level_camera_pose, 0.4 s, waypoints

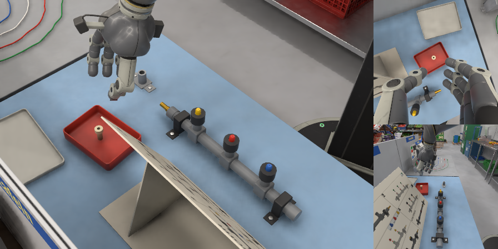R -135 681 706, -31 95 -3, -31 -7 95, 40, tips 0 -33 176, 30 30 178, 0 30 178, -30 30 178. Camera 865, 2 76 65, 100 -3 0
R466670427469595497469493595040t500500500i500500500m500500500r500500500

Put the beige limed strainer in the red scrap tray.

done
